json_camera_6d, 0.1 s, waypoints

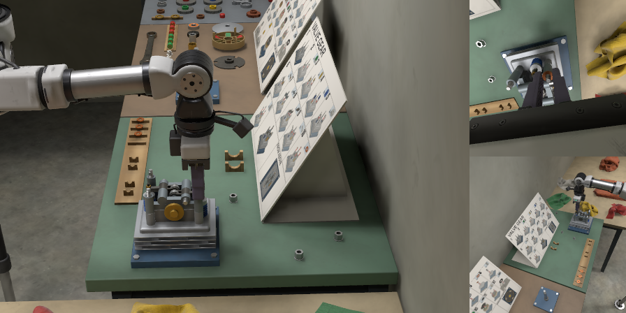R -64 58 1380, 2 86 51, 2 51 -86, 17. Base. Camera 890, -1 -86 -51
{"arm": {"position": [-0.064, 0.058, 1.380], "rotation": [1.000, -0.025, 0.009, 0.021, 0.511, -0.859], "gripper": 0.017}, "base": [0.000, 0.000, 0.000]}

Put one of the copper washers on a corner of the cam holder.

{"arm": {"position": [-0.064, 0.059, 1.381], "rotation": [1.000, -0.025, 0.019, 0.029, 0.516, -0.856], "gripper": 0.027}, "base": [0.000, 0.000, 0.000]}
